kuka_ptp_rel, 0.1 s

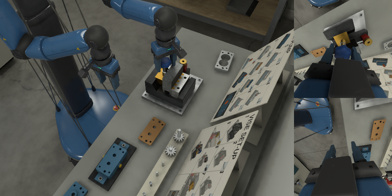R joints -24 2 113 0 -114 -74, 403 -72 171, 1 0 -100, 99 15 1, 52. L joints -12 17 93 0 -110 167, 519 123 170, -1 0 -100, 42 91 0, 55. Torso joints 844. Base. Camera 953 -448 973, -40 41 -82, 77 63 -6

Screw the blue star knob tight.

L: PTP_REL {A1 0.02, A2 0.04, A3 0.00, A4 0.01, A5 -0.05, A6 0.08}
L: GRIP(14.9)
